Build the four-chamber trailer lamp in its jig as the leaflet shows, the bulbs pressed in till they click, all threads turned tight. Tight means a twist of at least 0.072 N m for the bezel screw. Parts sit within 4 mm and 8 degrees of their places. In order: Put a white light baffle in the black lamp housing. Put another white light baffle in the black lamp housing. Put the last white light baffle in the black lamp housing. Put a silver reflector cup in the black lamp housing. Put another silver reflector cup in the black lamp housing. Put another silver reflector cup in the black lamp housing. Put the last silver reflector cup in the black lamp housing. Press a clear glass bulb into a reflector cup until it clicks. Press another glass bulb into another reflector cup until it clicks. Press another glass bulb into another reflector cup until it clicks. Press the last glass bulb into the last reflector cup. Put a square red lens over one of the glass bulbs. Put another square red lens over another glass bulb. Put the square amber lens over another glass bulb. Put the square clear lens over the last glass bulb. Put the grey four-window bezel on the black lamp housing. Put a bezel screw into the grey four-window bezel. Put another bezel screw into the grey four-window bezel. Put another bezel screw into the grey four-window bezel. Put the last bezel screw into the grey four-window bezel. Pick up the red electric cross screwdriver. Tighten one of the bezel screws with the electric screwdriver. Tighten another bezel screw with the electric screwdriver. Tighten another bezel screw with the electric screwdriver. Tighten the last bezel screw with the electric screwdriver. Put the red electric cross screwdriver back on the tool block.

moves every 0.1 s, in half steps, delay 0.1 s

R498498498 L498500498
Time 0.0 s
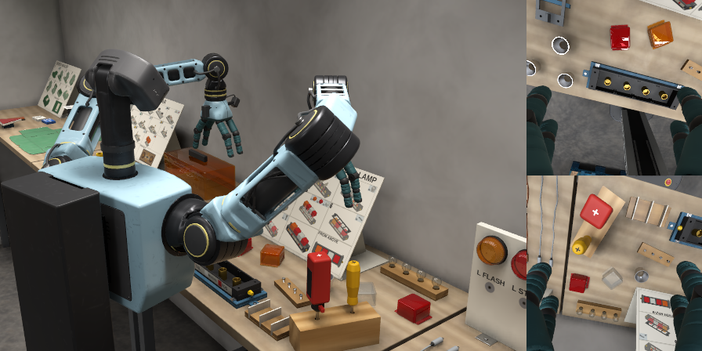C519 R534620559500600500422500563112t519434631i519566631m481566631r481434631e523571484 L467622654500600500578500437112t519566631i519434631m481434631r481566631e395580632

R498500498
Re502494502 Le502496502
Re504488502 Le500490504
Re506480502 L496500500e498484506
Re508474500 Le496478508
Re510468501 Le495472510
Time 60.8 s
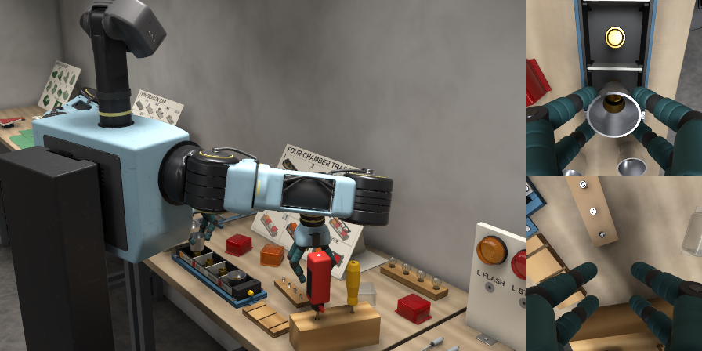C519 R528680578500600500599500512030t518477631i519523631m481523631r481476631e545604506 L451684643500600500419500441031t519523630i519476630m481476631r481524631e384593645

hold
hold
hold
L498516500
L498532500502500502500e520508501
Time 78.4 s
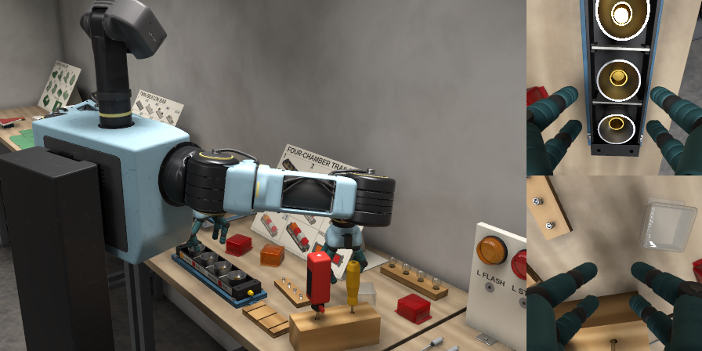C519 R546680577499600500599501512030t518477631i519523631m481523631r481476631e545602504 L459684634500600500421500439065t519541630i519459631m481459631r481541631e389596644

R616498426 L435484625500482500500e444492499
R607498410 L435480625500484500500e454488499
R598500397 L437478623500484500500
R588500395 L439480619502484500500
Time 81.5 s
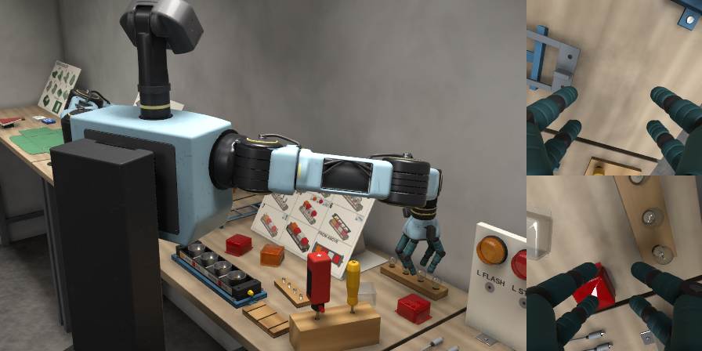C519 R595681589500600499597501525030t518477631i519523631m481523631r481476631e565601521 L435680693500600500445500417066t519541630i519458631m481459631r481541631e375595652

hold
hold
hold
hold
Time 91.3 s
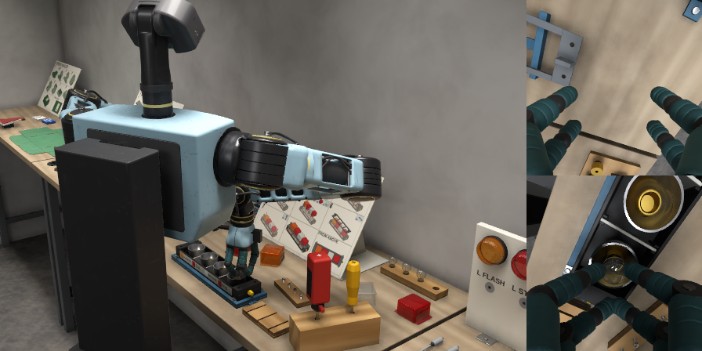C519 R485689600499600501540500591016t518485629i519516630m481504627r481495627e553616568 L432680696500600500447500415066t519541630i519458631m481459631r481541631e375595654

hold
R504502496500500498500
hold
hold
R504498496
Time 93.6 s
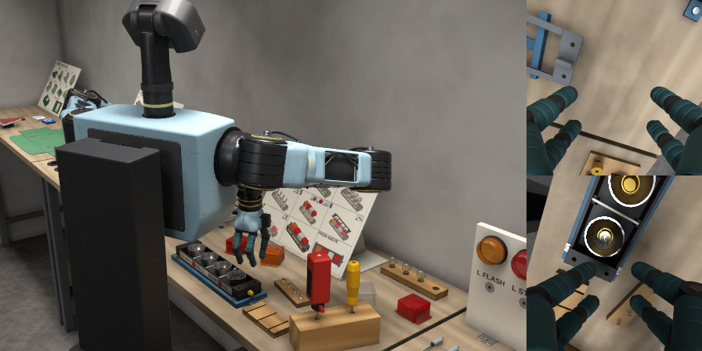C519 R493678600500600500545500589032t519476631i519524631m481523631r481477631e558610564 L432680696500600500447500415066t519541630i519458631m481459631r481541631e375595654

R650502498500532500500
R654504498500532498500
R654504498500532498500
R654504498500532498500
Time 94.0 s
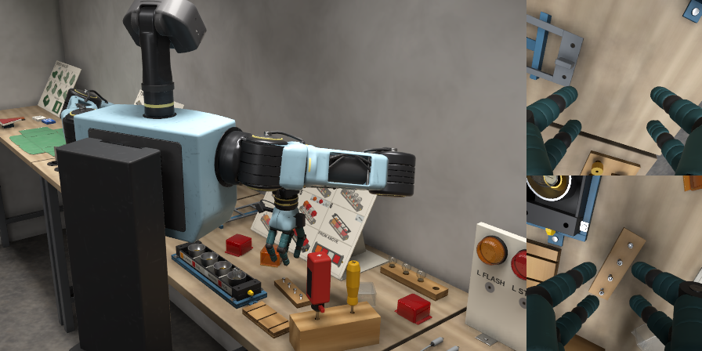C519 R513678601499600500558500582032t519476631i519524631m481523631r481477631e565606547 L432680695500600500447500415066t519541630i519458631m481459631r481541631e375595654

R654504498500534498500
R654504498500534498500
R654504498500534498500
R654504498500532498500
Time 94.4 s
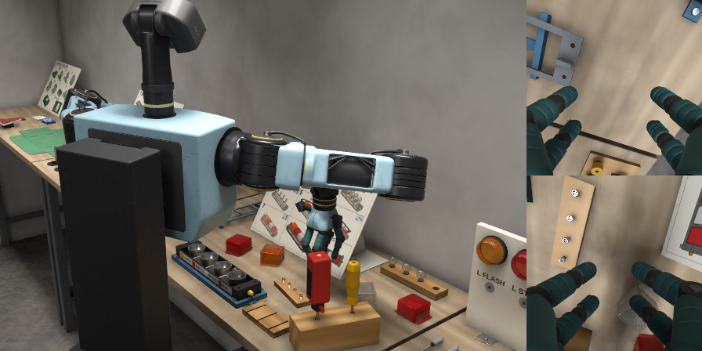C519 R540679601500600500573500569032t519476631i519524631m481523631r481477631e568603534 L432680695500600500447500415066t519541630i519458631m481459631r481541631e375595654

R654504498500532500500
R654504498500532500500e501490488
R652504498500532498500
R654504498500532498500
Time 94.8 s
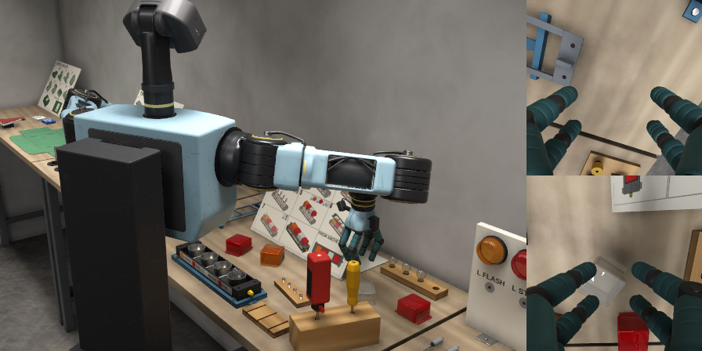C519 R564680602499600500584501555032t519476631i519524631m481523631r481477631e568602529 L432680695500600500447500415066t519541630i519458631m481459631r481541631e375595654

R652504498500532498500
R652504500500532498500
R646504500500532498500
R628502501502528496500
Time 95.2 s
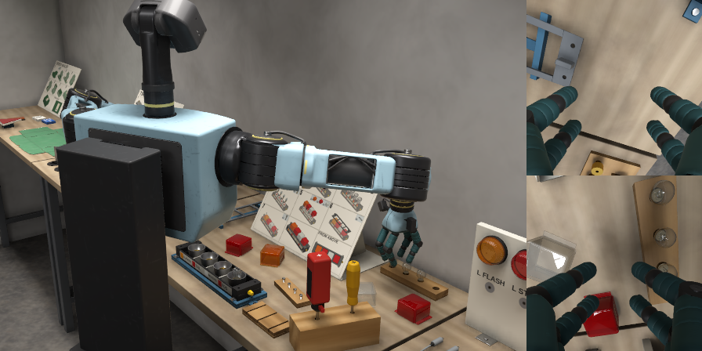C519 R588681602499600500592501540032t519476631i519524631m481523631r481477631e568602531 L432680695500600500447500415066t519541630i519458631m481459631r481541631e375594654

R602502500502522496500
R564500500500514496500
R532500500500508498500
R510498501
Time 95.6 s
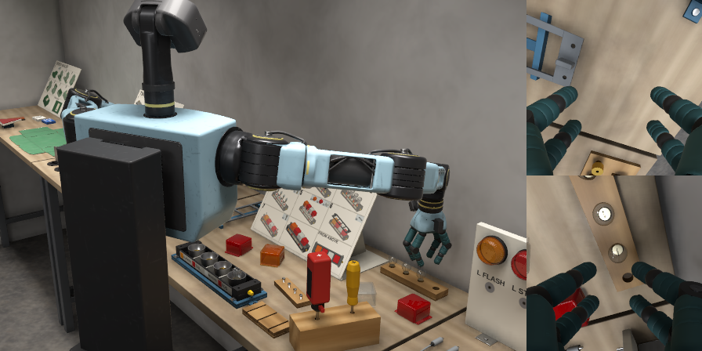C519 R603681602499600500596501529032t519476631i519524631m481523631r481477631e568604537 L433680695500600500447500415066t519541630i519458631m481459631r481541631e375594654

hold
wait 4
R496498500
hold
R496498500
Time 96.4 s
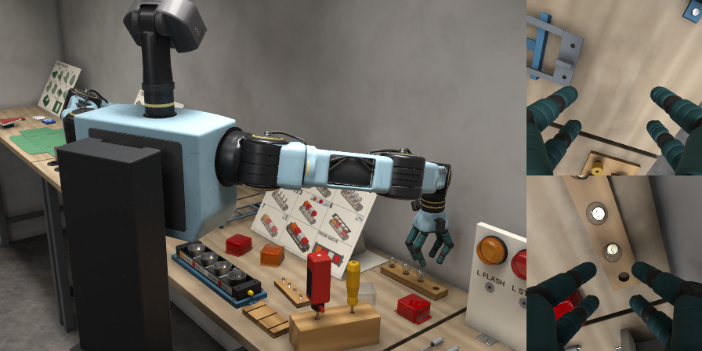C519 R604681602500600500596500528032t519476631i519524631m481523631r481477631e567604538 L432680695500600500447500415066t519541630i519458631m481459631r481541631e375594654

hold
hold
R496524498
R496548498
R496566498
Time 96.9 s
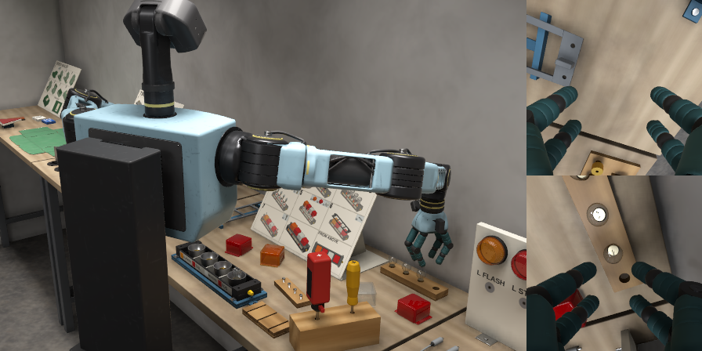C519 R604682602500600500596500528032t519476631i519524631m481523631r481477631e567604538 L432680695500600500447500415066t519541630i519458631m481459631r481541631e375594654

R496566498t500506500i500495500m500495500r500505500
R498550498
Rt500506500i500495500m500495500r500505500
Rt500504500i500495500m500495500r500505500
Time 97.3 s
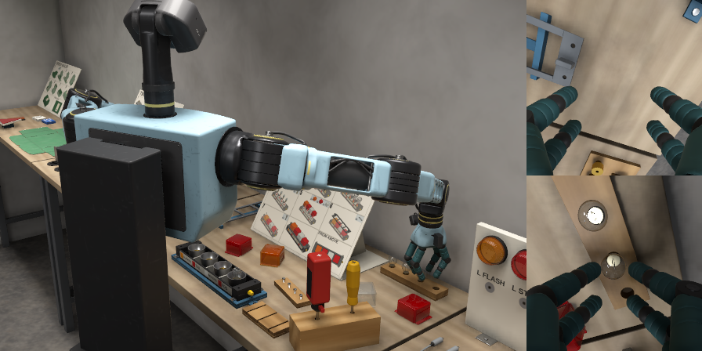C519 R604692602500600500596500528024t519480631i519521631m481520631r481480631e566608541 L432680696500600500447500415066t519541630i519458631m481459631r481541631e375594654

R498502498t500503499i500497499m500497499r500503499
Rt500507497i500490497m500491497r500509497
Rt500511495i500483493m500485493r500515493
Rt500512495i500481492m500484493r500516493
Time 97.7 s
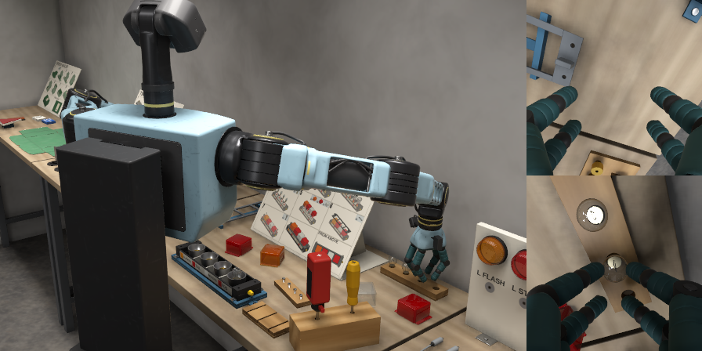C519 R604693602500600500596500528019t519484631i519518631m481513629r481487629e566609542 L432680695500600500447500415066t519541630i519458631m481459631r481541631e375594654

Rt500512496i500480492r500512495
R498494498m500493497r500507497
R496474498i500480492
R492450500
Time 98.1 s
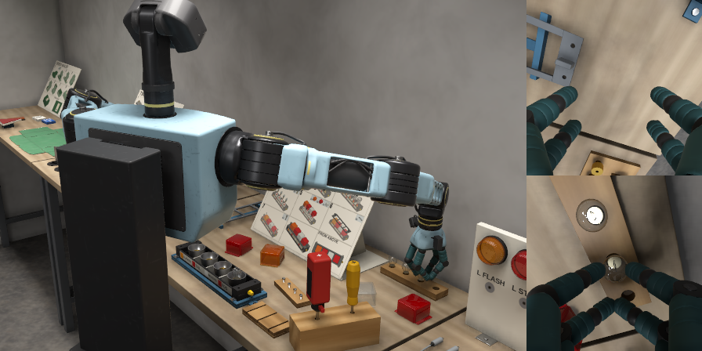C519 R604693602500600500596500528017t519485630i519518631m481506626r481494627e566609542 L432680695500600500447500415066t519541630i519458631m481459631r481541631e375594654

R472432500500498500500
R444430501500496500500
R406444505500492500500
R377462507500490500500e506474464
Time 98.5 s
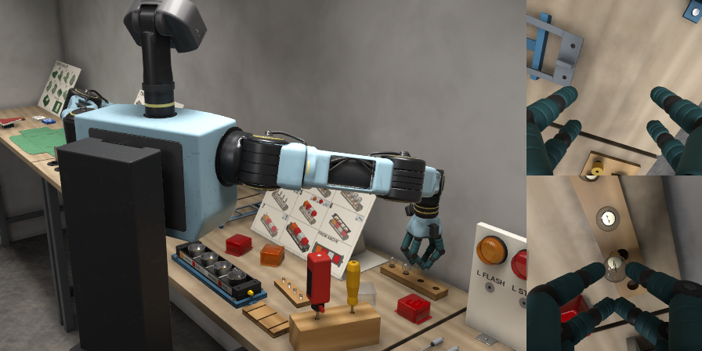C519 R601685603500600500596500529017t519485631i519518631m481506627r481494627e567605537 L433680695500600500447500415066t519541630i519458631m481459631r481541631e375594654

R357480510500490500500
R347490512500488500500
R343494511500488502500t500511496i500481493m500494498r500506498
R341496509498488502500
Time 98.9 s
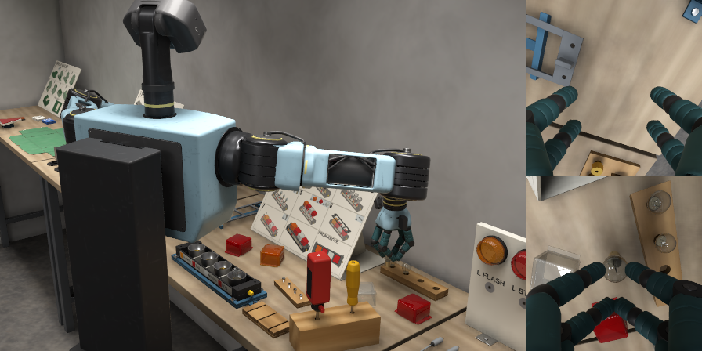C519 R582680604501600501594499534017t519485631i519518631m481506627r481494627e568602532 L432680695500600500447500415066t519541630i519458631m481459631r481541631e375595654

R343498509500488502500
R343498509500488502500i500482493m500495498r500505498
R343498509500488502500t500510497i500484494m500496498r500504498
R343498511500488502500t500509497m500497498r500503498
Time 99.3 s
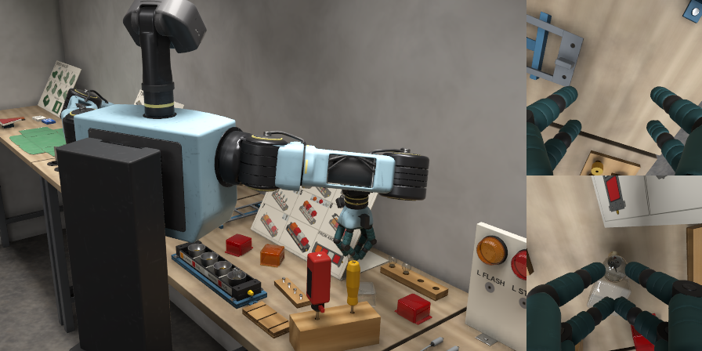C519 R555680606501600500591499540017t519484631i519518631m481506627r481494627e568602533 L432680695500600500447500415066t519541630i519458631m481459631r481541631e375595654

R345498511500488502500i500485495m500497499r500503499e492510566
R345498511500488502500t500508497i500486495m500498499r500502499
R345496510500488502500
R345496510500488502500i500487495m500499499r500501499
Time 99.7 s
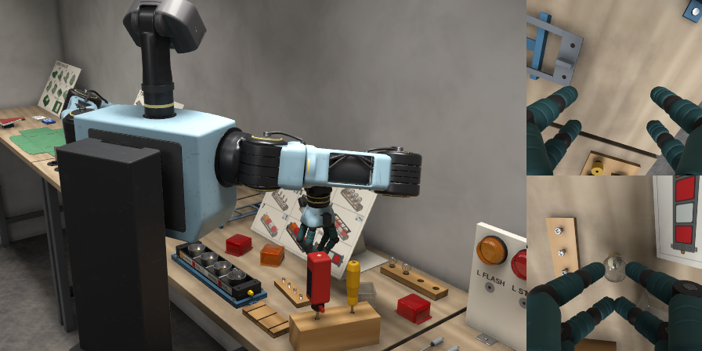C519 R534680608501600500589499545018t519484631i519518631m481507627r481493627e567604542 L432680695500600500447500415066t519541630i519458631m481459631r481541631e375595654

R347496510500488502500
R347496510500488502500
R347496510500488502500i500485494m500497499r500503499
R347498510500488502500t500509497i500484494m500496499r500504499
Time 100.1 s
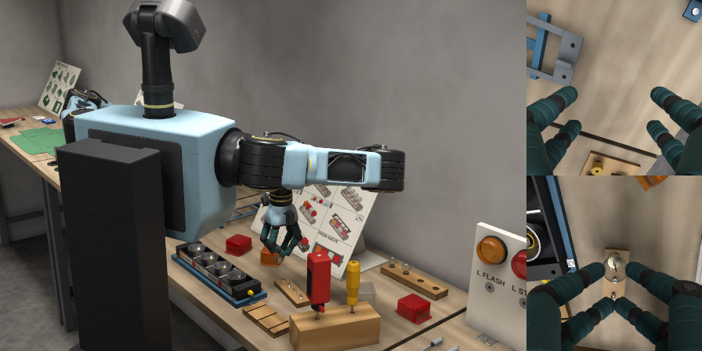C519 R508679609501600500586499552018t519484631i519518631m481507627r481493627e562607556 L432680696500600500447500415066t519541630i519458631m481459631r481541631e375595654

R347502510500488502500t500510496i500483493m500495498r500505498
R353508510500488502500m500496498r500504498
R371514507t500509497i500485494m500497499
R398516504502492502500r500503499
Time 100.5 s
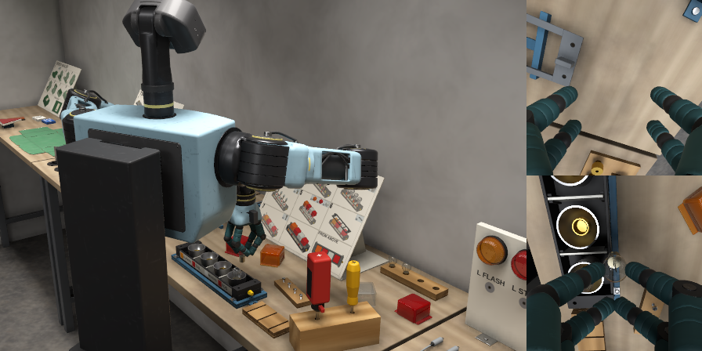C519 R487680611501600500583500556017t519484631i519518631m481506627r481494627e551612573 L432680696500600500447500415066t519541630i519458631m481459631r481541631e375595654

R434512502
hold
Rt500508497i500486495m500498499r500502499
hold
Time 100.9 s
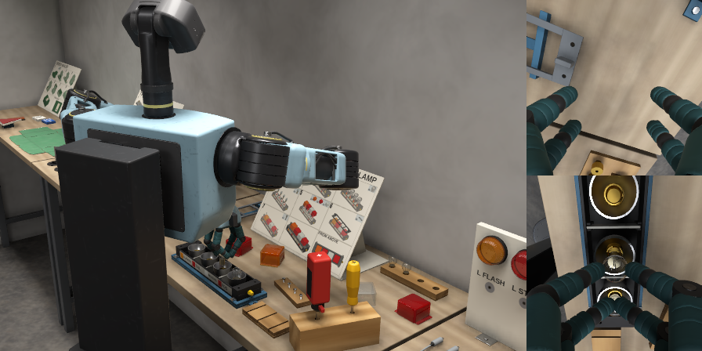C519 R474682612500600500581500559018t519484631i519518631m481507627r481493628e543615580 L432680696500600500447500415066t519541630i519458631m481459631r481541631e375595654

R500500498500500500500i500487495m500499499r500501499
hold
hold
R502512496t500512495i500480491m500492496r500508496
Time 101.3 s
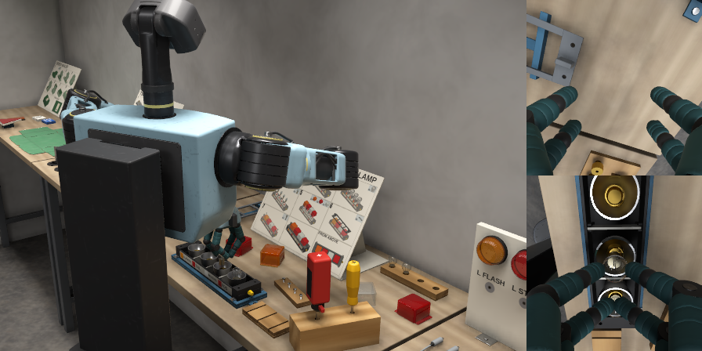C519 R473682612500600500581500559018t519484631i519518631m481507627r481493627e542615581 L432680696500600500447500415066t519541630i519458631m481459631r481541631e375595654

R502526496t500523489i500465480m500477486r500523486
R504536496t500533479i500453462m500465470r500535470
R502536496t500534478i500452460m500465469r500535469
R500530496
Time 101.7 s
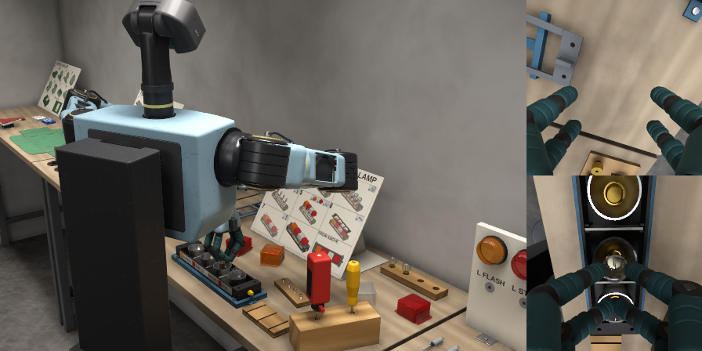C519 R474686612500600500581500559015t519486630i519517631m481505626r481495626e542616580 L432680696500600500447500415066t519541630i519458631m481459631r481541631e375595654

R500522498t500533479i500452459
R500516496
R500512496
R500514496
